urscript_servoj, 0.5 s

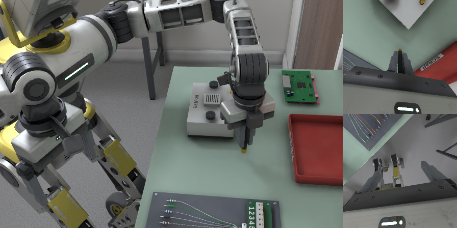R joints 131 60 -95 124 -56 103 -113, 301 -221 213, 0 0 -100, 0 -100 0, 110. L joints 100 35 -97 93 -82 88 20, 475 149 62, 0 0 -100, 60 80 0, 12. Torso joints 283. Base. Camera 733 -459 725, -46 60 -66, 82 56 -7
servoj([2.2889, 1.0464, -1.6666, 2.1585, -0.9719, 1.8019, -1.9750]) # right
rq_move(0) # right
servoj([1.7427, 0.6185, -1.6967, 1.6172, -1.4274, 1.5406, 0.3481]) # left
rq_move(228) # left
set_torso([0.283])
set_base([0.000, 0.000, 0.0000])

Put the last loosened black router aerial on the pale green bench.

servoj([1.6947, 0.6202, -1.7041, 1.6294, -1.4765, 1.5044, 0.0844]) # left
rq_move(237) # left
set_base([0.000, 0.000, -0.0004])
